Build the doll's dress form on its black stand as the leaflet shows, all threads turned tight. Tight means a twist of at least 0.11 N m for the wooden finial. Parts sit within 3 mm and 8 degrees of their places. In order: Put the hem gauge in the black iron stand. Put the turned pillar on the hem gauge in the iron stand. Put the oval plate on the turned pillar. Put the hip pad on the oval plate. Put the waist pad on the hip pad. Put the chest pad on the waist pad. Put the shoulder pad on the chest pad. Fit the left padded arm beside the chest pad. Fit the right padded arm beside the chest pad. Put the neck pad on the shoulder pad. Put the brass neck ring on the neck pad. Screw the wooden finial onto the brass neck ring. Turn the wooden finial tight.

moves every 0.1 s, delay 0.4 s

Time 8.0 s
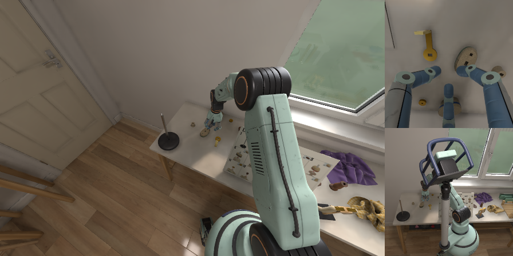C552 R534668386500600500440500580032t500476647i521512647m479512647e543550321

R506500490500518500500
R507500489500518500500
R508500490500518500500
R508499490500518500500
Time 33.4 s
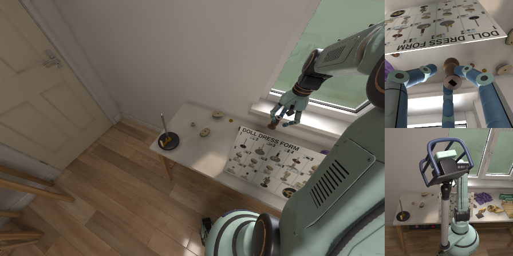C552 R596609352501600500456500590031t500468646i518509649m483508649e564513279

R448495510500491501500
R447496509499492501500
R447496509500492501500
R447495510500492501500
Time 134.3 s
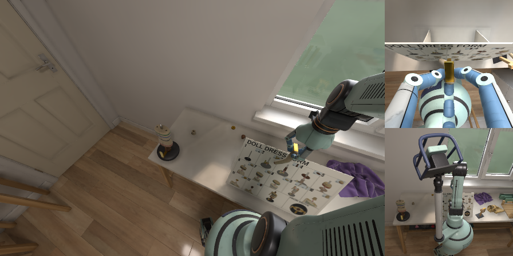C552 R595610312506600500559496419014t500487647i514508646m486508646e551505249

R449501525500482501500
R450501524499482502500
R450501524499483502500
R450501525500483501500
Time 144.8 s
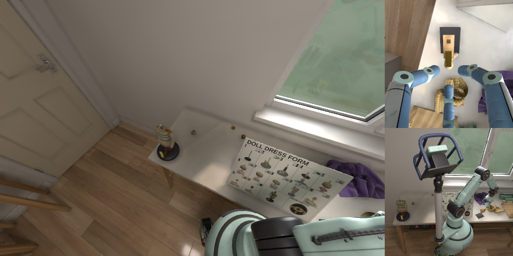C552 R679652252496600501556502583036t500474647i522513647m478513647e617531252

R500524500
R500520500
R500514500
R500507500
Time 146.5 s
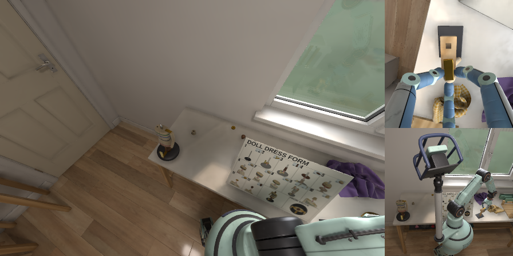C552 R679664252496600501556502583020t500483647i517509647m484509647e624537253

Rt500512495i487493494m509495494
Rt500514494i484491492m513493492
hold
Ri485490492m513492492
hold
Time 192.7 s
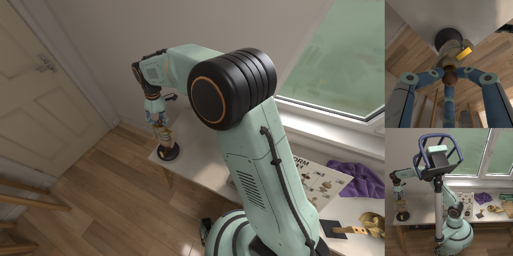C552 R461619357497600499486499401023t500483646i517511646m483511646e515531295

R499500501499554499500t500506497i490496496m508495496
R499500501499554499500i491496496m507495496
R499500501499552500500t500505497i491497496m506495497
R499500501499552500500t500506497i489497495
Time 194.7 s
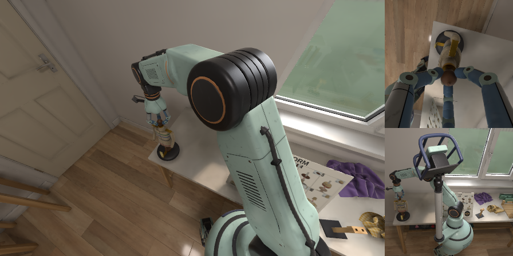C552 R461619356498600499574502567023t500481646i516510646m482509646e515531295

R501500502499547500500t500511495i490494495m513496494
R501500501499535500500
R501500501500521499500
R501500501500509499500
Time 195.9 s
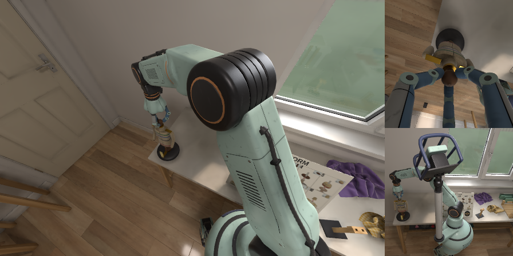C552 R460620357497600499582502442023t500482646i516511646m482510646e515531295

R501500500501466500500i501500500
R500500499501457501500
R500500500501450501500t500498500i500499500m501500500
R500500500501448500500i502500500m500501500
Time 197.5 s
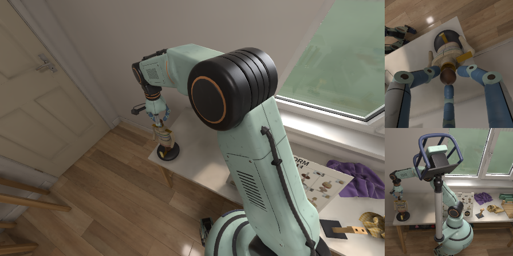C552 R461620357497600499475500597034t500475646i521513646m478513646e516530294

R500500499501448500500
R500500499501447500500
R500500500501448500500
R500500500501447500500
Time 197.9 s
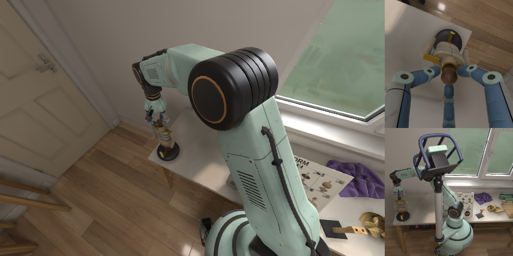C552 R461620357497600500414498550034t500475646i521513646m478513646e516530294

R500500500501447500500
R500500500501447500500
R500500500501447501500
R501500500500447501500
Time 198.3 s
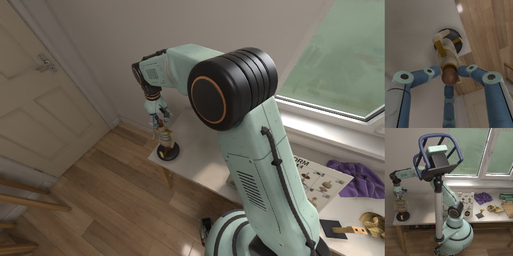C552 R461620356497600499403497474034t500475646i521513646m478513646e516530294

R501500500501447500500
R500500500501447500500
R499500500501449501500
R500500500501460501500
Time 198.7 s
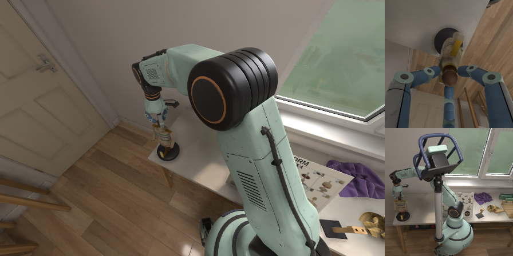C552 R461620356497600499451498413034t500475646i521513646m478513646e516530294

R500500500501472500500
R500500500500485500500
R500500500
hold
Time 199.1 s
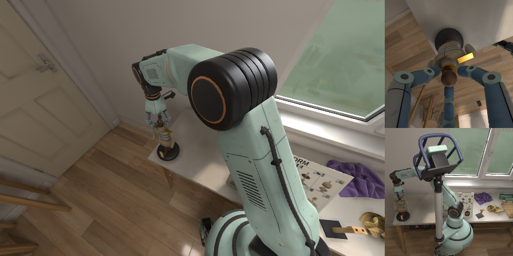C552 R461620356497600499524500403034t500475646i521513646m478513646e516531295

hold
R500500500500502500500t500504500i497498500m504498500
R500500500500504500500
R500500500500508500500t500504500m504497500
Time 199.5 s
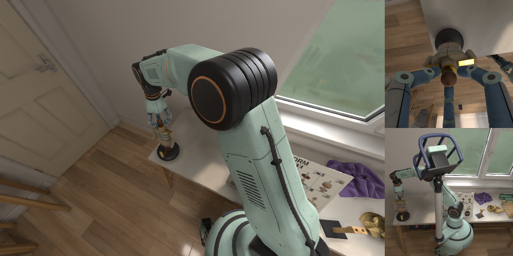C552 R461620356497600499543500410034t500475646i521513646m478513646e516531294

R500500500500514500500t500499500i501500500m501499499
R500500500500524500500t500505498i494496497m507495496
R500500500499533499500t500510496i487492494m514491493
R500500500499543499500t500515493i481489490m520488489
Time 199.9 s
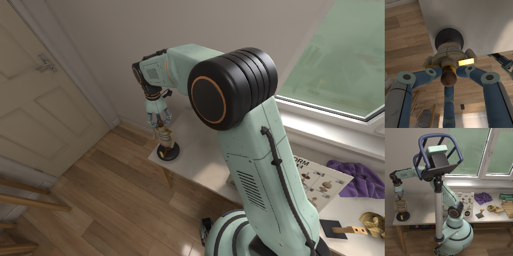C552 R461620356497600499539500408028t500478646i519511646m481512647e516530294

R500500501499550499500t500516492i480489488m522486486
R501500501499552500500t500517491i479489487m523485485
R501499501499553500500t500515492i480490488m521486486
R500499501499553499500t500514493m520486487
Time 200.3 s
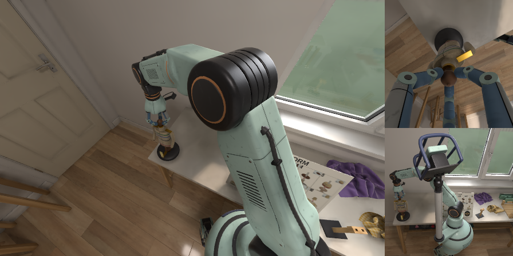C552 R461620356498600499499499400023t500481645i517509645m483511646e516530294

R500499501499553499500
R500499501499552499500i480491489
R500499501499553500500m519486488
R501499501500553500500
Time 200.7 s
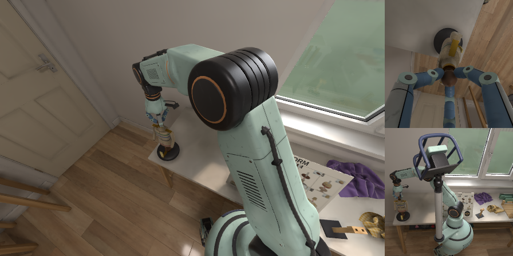C552 R461620356497600499428497430022t500482645i517509645m484511645e516530295

R501499501499554499500
R500499501499552499500
R501499502499553500500
R501499502499553500500
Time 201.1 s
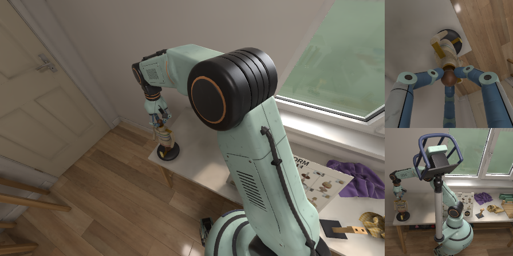C552 R461620356497600499400497502022t500482645i517509645m484511645e516530295

R501500501499553499500t500514493i480492489m518486489
R501500501499552499500
R501499501499553500500
R502499501499553500500t500513493i480493489m517487489
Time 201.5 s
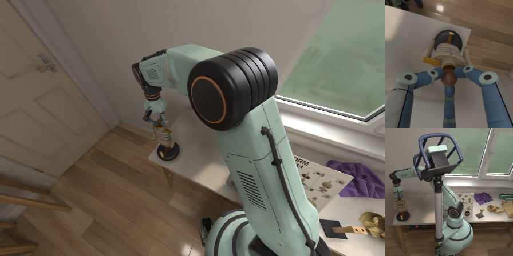C552 R461620356497600499432499573022t500482645i517508645m484511645e516530294

R502500501499553499500
R502500501499553499500
R502499501499553500500t500515493i479493489m518487489
R501499500499553500500t500517492i478493488m520487488
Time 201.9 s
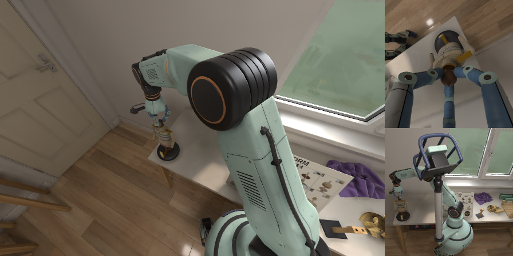C552 R461620356497600499505501600022t500481645i517508645m484510645e516530294

R501499500499553499500t500518491m521487487
R501499500499553499500
R501499500500553499500
R501499500500553499500t500516492i480493489m520487488
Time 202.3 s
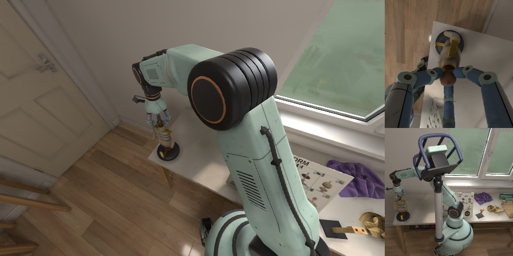C552 R461620356497600499574503567022t500480645i516508644m483509645e516531295

R501499500499551500500
R501499500499540500500
R501499500500528500500
R500500500500515500500i482493490m520488488
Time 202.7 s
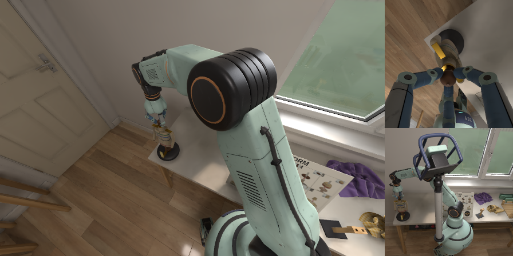C552 R461620356498600499600502493021t500481645i516508644m483509645e516531294

Rt500513494i485494492m517490490
Rt500510496i488496495m514492493
hold
Rt500507497i491497496m511494495
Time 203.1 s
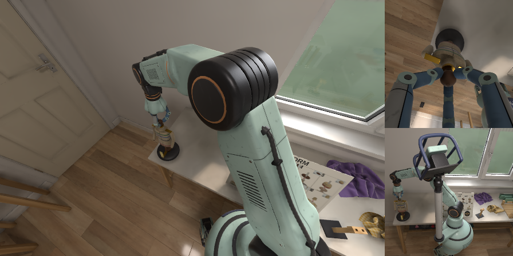C552 R461620356497600499583502444022t500481645i515509644m482509646e516530294

R500500500500498500500t500503499i497499499m504498499
R500500500500495500500t500499500i501500500m499500500
R500500500500491500500t500497500i502501500m498501500
R500500500500487500500
R500500500501477500500
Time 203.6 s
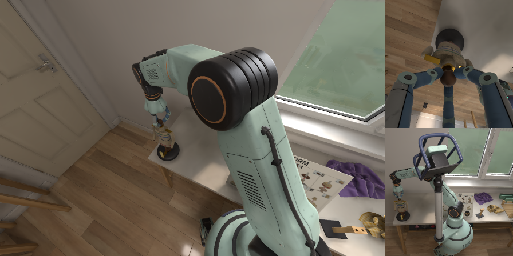C552 R461620356497600499582502442023t500480646i516509645m482510646e516530294

R500500500501467500500
R500500500501457500500
R500500500501451501500t500499500i502501501m499501500
R500500500500448501500i503502501
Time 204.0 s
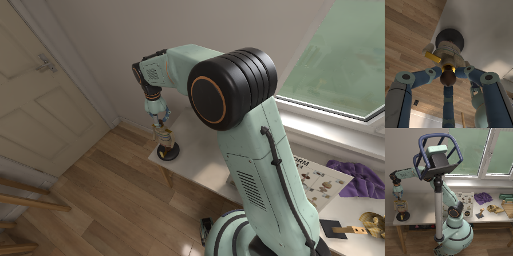C552 R461620356497600499590502457028t500478646i518510645m480511646e516531294

R501500500501447500500t500498500i503502501m499502500
R500500500501446500500t500498501
R500500500501447501500i502501501
R500500500501448501500
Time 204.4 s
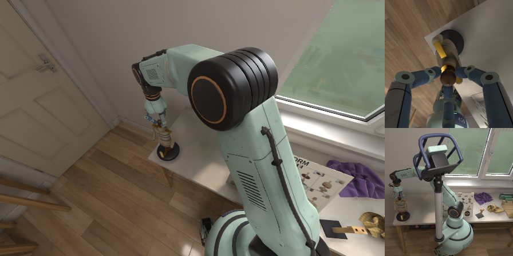C552 R461620356497600499598503522029t500477646i518511645m479511646e516530294

R500500500501447500500m499500500
R500500500501447500500
R500500500500447500500
R500500500500447501500
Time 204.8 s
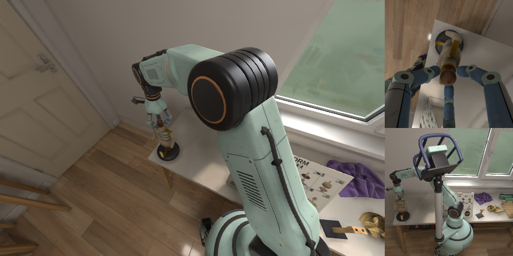C552 R461620356497600499553502585033t500475647i521512646m479513646e516530294

R500500500501447501500
R500500500501447501500
R500500499501447500500
R500500500501447500500
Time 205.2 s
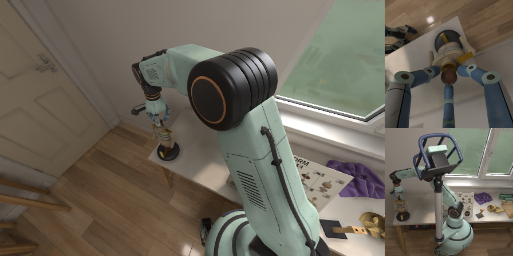C552 R461620356498600499476500597034t500475647i522513647m478513646e516530294

R499500500501447500500
R500500500501447501500
R500500500501447501500
R500500500501448500500
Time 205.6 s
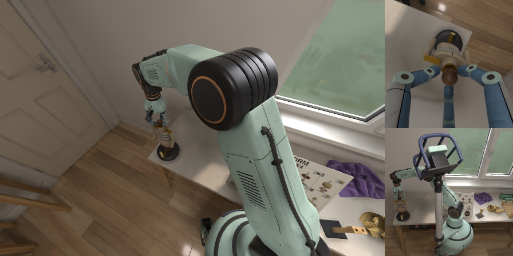C552 R461620356498600499414498550034t500475647i522513647m478513646e516530294

R500500500501448500500
R500500500501447500500
R500500500501447501500
R500500500501448501500
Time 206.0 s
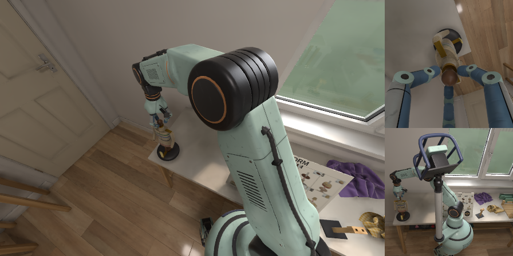C552 R461620356497600499404497474034t500475647i522513647m478513646e516530294

R500500500501447500500
R500500500501446500500
R500500500501449501500
R500500500501460501500
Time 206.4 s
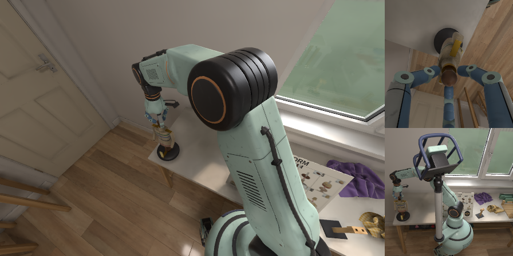C552 R461620356497600499451498413034t500475647i522513647m478513646e516530294

R500500500501472500500
R500500500500485500500
hold
R500500500
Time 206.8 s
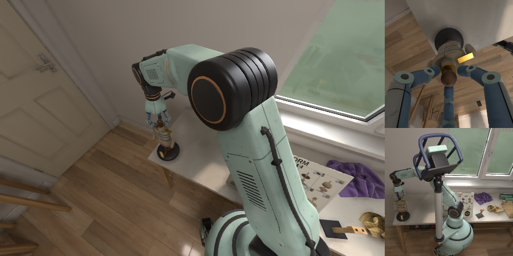C552 R461620356497600499524500403034t500475647i522513647m478513646e516530294

hold
Rt500505500i496497500m503498501
R500500500500502500500
R500500500500504500500i496498500m504498500
R500500500500509500500t500503499i496498498m504498498
R500500500500514500500t500507497i491495496m509495496
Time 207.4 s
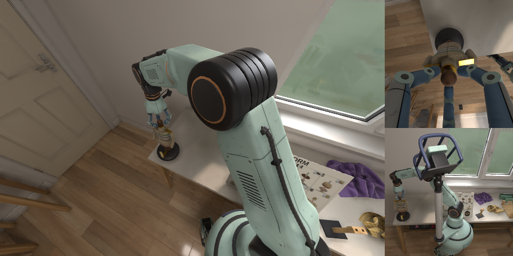C552 R461620356497600499542500409034t500475647i522513647m478513646e515530294

R500500500500523500500t500510496i488494494m511493494
R500499500499533499500i488494494m511493494
R500499500499543499500
R500499500499549500500
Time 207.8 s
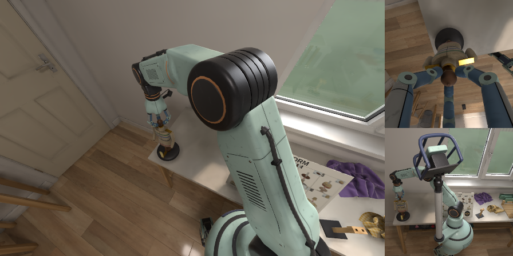C552 R461620356497600499536500407026t500479647i518510647m481511647e516530294

R500499500499552500500m510493495
R500499500499553499500i489495495
R500499500499553499500
R500499500499553499500t500507497m509493496
